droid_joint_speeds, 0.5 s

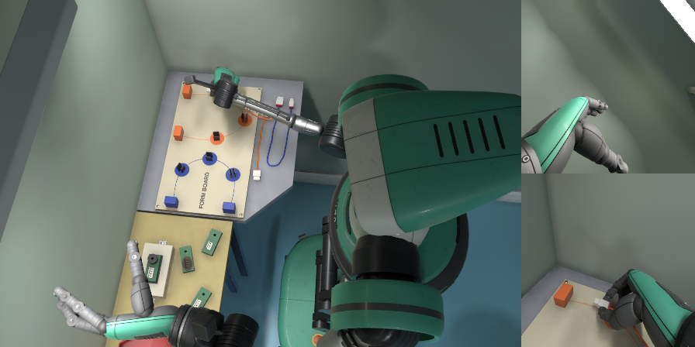R joints 10 12 16 87 -27 -75 89, 468 -510 52, 34 -8 -94, -12 -99 4, 3, tips 17 34 124, 17 57 125, 6 46 63, -10 44 55, -22 42 51. L joints 57 36 3 129 42 -85 110, 461 217 702, 65 -76 2, -76 -65 0, 96, tips 15 12 123, 21 -106 124, 4 -106 125, -13 -107 122, -28 -104 102. Torso joints 376. Base. Camera 181 371 1440, 8 -40 -91, -99 -9 -4

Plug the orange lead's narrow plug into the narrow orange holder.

[0.04, 0.01, -0.02, -0.16, -0.01, 0.14, 0.03, 1.00, 0.000, 0.000, 0.000, 0.000, 0.000, 0.000, 0.000, 0.000, 0.000, 0.000, 0.000, 0.000, 0.000, 0.000, 0.000, 0.00, 0.00, 0.00, 0.00, 0.00, 0.00, 0.00, 0.00, 0.000, 0.000, 0.000, 0.000, 0.000, 0.000, 0.000, 0.000, 0.000, 0.000, 0.000, 0.000, 0.000, 0.000, 0.000, 0.000, 0.000, 0.000, 0.000]
